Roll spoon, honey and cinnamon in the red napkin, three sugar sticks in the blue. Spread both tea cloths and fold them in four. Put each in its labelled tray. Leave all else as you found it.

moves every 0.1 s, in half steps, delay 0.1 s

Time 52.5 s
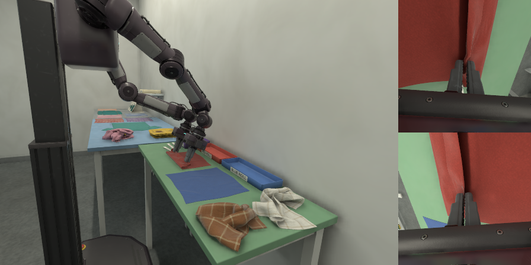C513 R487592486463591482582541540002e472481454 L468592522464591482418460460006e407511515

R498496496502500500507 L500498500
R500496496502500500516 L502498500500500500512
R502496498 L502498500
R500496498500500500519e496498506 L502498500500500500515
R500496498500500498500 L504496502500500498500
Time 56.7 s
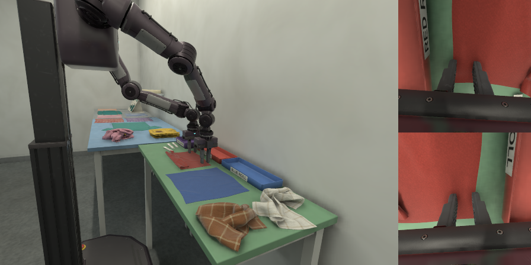C513 R510595494500600500590500544022e482478443 L492595533500600500410500456024e409508526

hold
hold
hold
L498502498
hold
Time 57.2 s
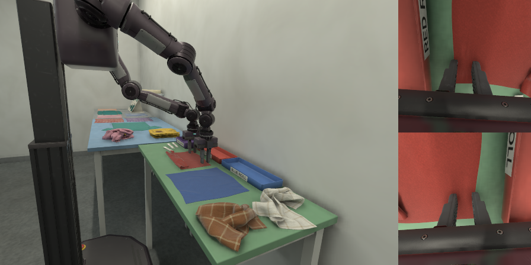C513 R510595494500600500590500544022e482478443 L492595533500600500410500456022e409508526

hold
R496504498500500500496 L496502498500500500496
R494504496500500500490 L494502496500500500492
R492504496 L492502496
R492504496500500500490 L492502496500500500496
R490504494500500500490 L492502496
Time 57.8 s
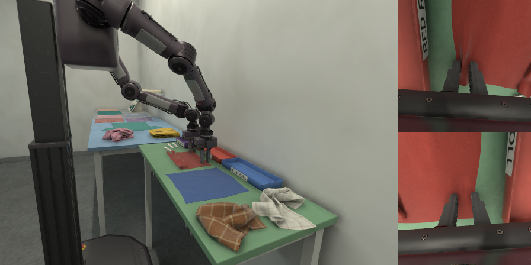C513 R510595494500600500590500544012e483478442 L491595533500600500410501456009e408509526

R490504492500500502495 L492502498500500500497
R490504492 L490502498
R490504492498500500494 L490502498
R490504494 L490502498
R490504494 L492502498
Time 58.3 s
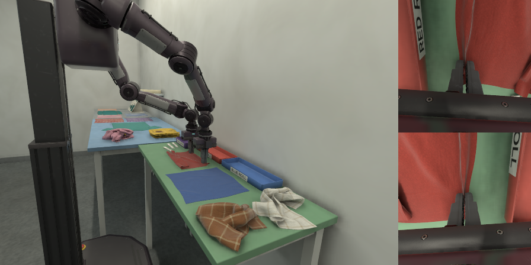C513 R508595493501600500590499544002e483477441 L490595533501600500410501456004e406510525

R492504494500500502500 L492502498
hold
hold
hold
hold
hold
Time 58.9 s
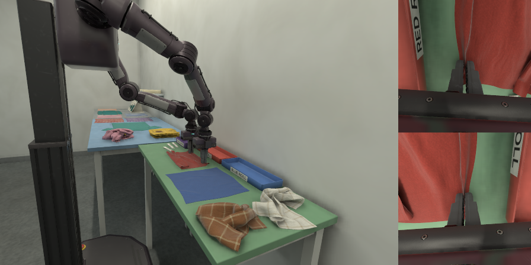C513 R508595493500600500590500544002e484477441 L490595532501600500410501456004e406510525

hold
hold
R492494494 L494492498
R490486494 L492484498
R492478496 L492478498500500500495
R490476496 L490476496
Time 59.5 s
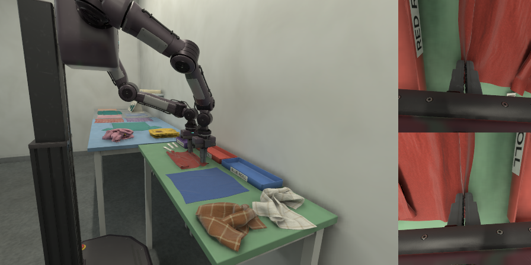C513 R507593493500600500590500544002e486476439 L489593532500600500410500456002e404511525

R488474496 L488476494
R488476492 L486474494
R484474492500500498500 L480474490
R480470490502500496500 L478472488502500498500
R472468486502500496500 L472470486502500496500
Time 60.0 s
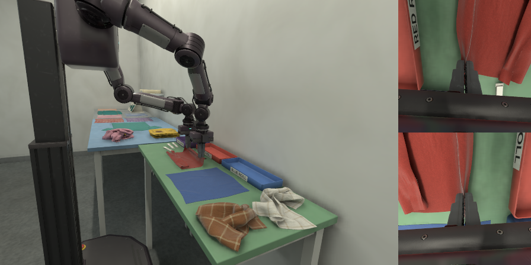C513 R503586491501600501590499544002e491471432 L485586530501600501410501456002e397514522

R466470482502500496500 L466470484502500496500
R464474482502500496500 L464474484502500496500
R464480482502500496500 L464480484502500496500
R464486484502500496500e508490482 L464486482502500496500
R464492482e506492486 L466492482502500496500
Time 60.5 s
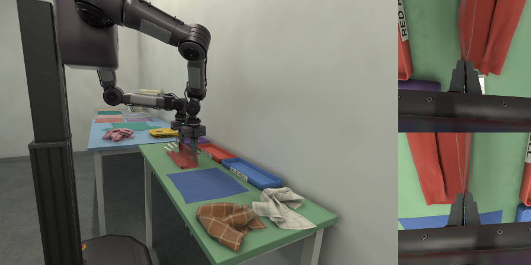C513 R494580487505600503590494544002e494467424 L476579525505600503410506456002e385517518

R462494482502500498500 L464494482502500496500
R462494482502500496500 L462496482502500496500
R462496480502500496500 L464496482502500496500
R464498482502500496500 L464498482
R466504484 L464502484500500498500
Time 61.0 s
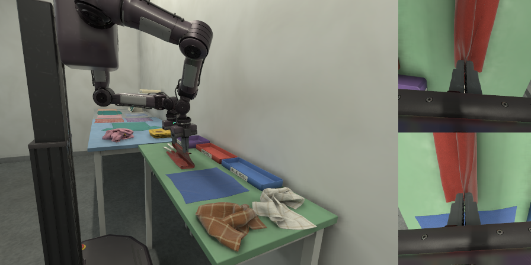C513 R484579482509599505589490544002e495467419 L466578520509600505410510457002e373518518

R468510484 L466508486
R470516486 L468516484
R472520488 L468522484
R472522488 L468524486
R474522486 L472522486
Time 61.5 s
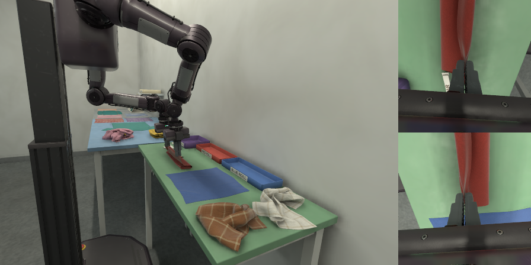C513 R476583478509599505589490544002e494471418 L457583517509599505411510456002e365517521

R476522488498500502500e494510506 L474522486500500502500
R478522488e494510508 L476522488498500504500
R478520490498500504500e494512504 L476522490498500504500
R478522488e494514502 L478520490498500504500
R480522490498500504500 L480522490498500504500
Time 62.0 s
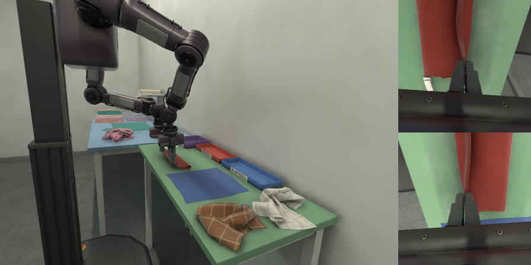C513 R470590475506600503590493544002e492475419 L451589513506600503410507456002e361516523

R482520492498500504500 L484522490
R488510496 L490512494500500502500
R496502498 L496502500
hold
hold
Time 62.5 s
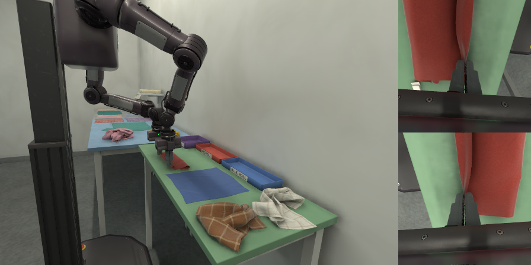C513 R468593474505600502590495544002e491477419 L449592512505600503410505456002e361516524

hold
hold
hold
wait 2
R500502500498500502500 L500504500498500502500
R500506500498500506500 L500508500498500504500
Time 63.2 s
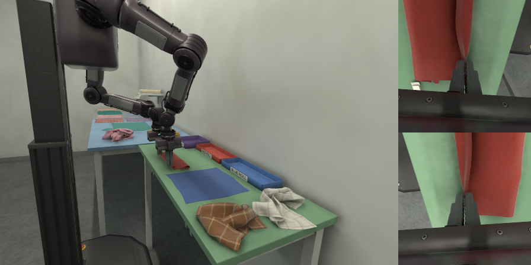C513 R468593474504600502590496544002e491477419 L449593512504600502410504456002e362516523

R500508500498500506500 L500508500498500506500
R500508498498500506508 L498506498496500506510
R496506498 L494504496498500504508
R490502496500500500518 L490502494500500502518
R488500494 L488500496
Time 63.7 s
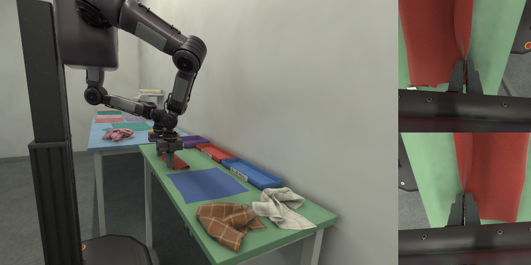C513 R468595474500600500590500544002e490478420 L448595512500600500410500456011e363517520

R488500494 L490500496
R492500496 L492500496
R496500496 L496500496
L496500496
R496500498
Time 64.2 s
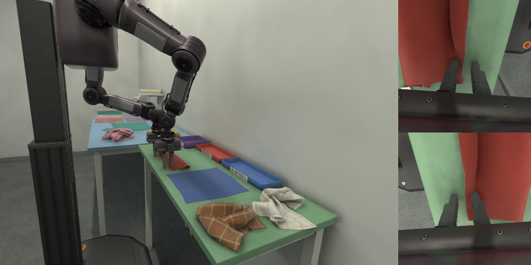C513 R466595473500600500590500544020e490478419 L446595511500600500410500456020e362516520

R490498496 L492498496
R486498494 L486498494
R486498492 L484500494
R484498492 L486500494
R486500492 L486498492
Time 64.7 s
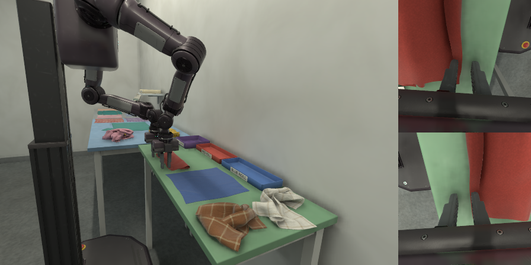C513 R463595471500600500590500544020e490479418 L444595510500600500410500456020e359516521

R486500494 L486498492
R486500494 L486500492
R484498492 L486500492
R484498492 L486498494
R486498492500500500503 L486496494500500498503
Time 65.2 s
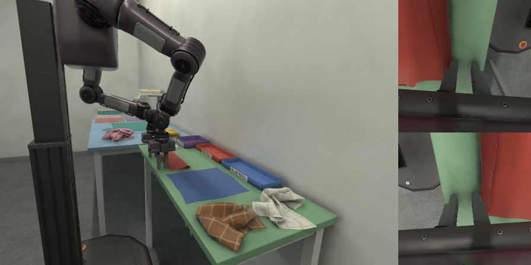C513 R459595470500600501590500544020e490480418 L440595508500600500410500456020e356515522

R488486494e504492502 L488486494
R490472496500500500504 L490472494500500500504
R492466496 L490466494
R492468494 L490468496
R494480496 L494480498
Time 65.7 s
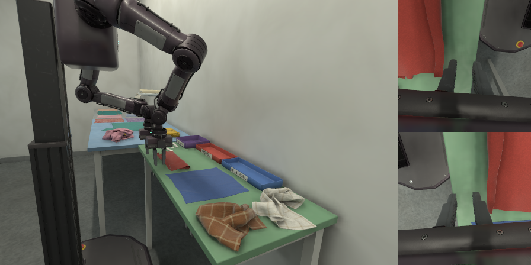C513 R457588468500600501590500544024e492477416 L437588507500600500410500456024e352514519

hold
hold
hold
hold
hold
R498498498 L498500498
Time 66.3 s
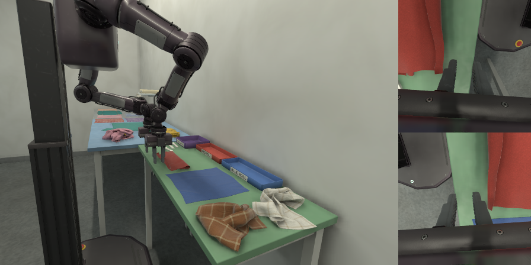C513 R457588468500600500590500544024e492476416 L437587507500600500410500456024e352514518

hold
hold
R508486484 L512492496500500500506
R518472468500500500503 L526488492500500500512
R526468458 L534486490
R526470456500500500504 L536488490500500500518
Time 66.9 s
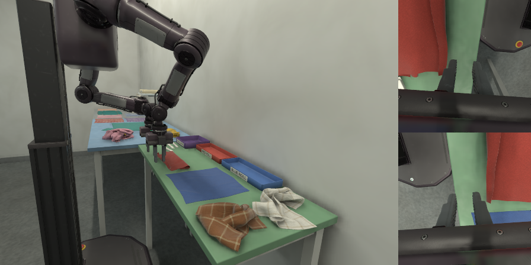C513 R459584464500600500590500544024e494472409 L441586506500600500410500456024e356516516

R528468456e512462454 L538492490
R528466456 L538494492500500500506
R530466454 L540496492
R532464452 L542496490500500498505
R538460446498500500503 L548500490
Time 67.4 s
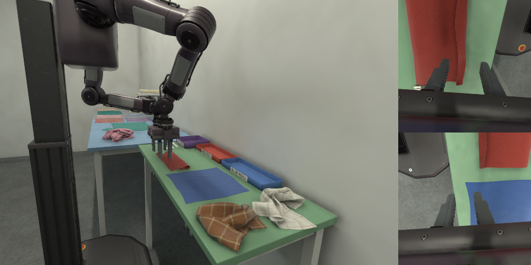C513 R468575452500600501590500544028e496462393 L452584503500600500410500456052e367518514

R544458440 L556502488500500500505
R550456436500500500500 L564506488
R550456436e474452422 L564508488500500500505
R538464448 L550510490
R524474466 L532512494500500498500
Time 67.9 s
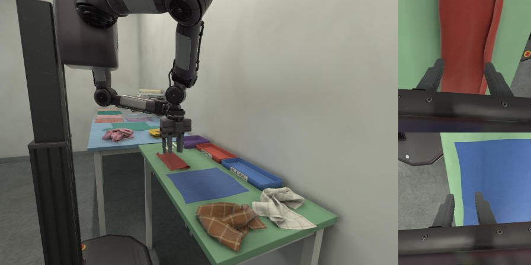C513 R482563435500600501590500544031e490450373 L469586500499600500410499456063e384517514

R510486482 L514514500
L502514502
R498498502 L498518502
L498520500
L498524500
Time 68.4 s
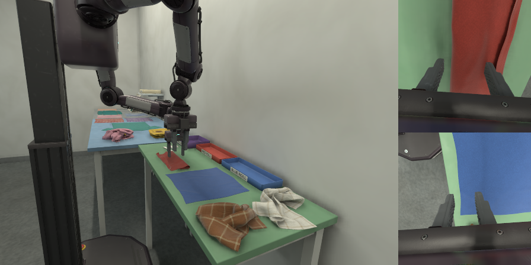C513 R484560431500600500590500544031e488449370 L472591500500600500410500456063e387517516

L498522500
L498514500
hold
hold
hold
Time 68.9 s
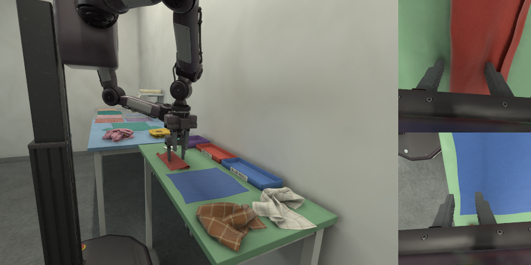C513 R484561431500600500590500544031e488449370 L473595499500600500410500456063e388517517

hold
hold
L496498502
L496498504
hold
hold
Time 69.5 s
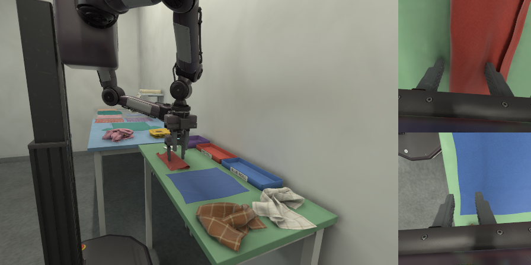C513 R484561431500600500590500544031e488449370 L472595500500600500410500456063e388517517

hold
hold
hold
L498498500500500500497
hold
hold
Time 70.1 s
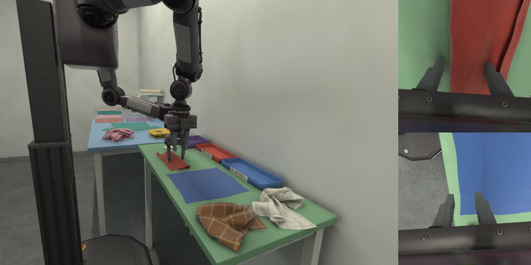C513 R484561431500600500590500544031e488449370 L472595500500600500410500456060e388517517

L498500500500500500497
hold
L498498500500500500497
hold
L498498502500500498497
